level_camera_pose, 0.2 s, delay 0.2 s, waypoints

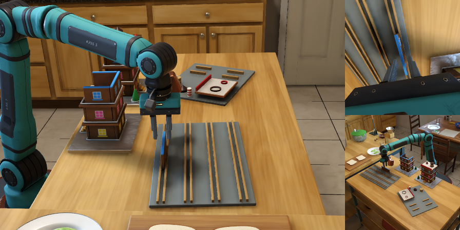R -60 645 1158, 0 100 0, -100 0 3, 29. Base. Camera 1597, -2 45 89, 100 5 0
R485661540500600500400500503029 B500500500

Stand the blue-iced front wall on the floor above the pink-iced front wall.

R485663539500600500400500503029 B501499500
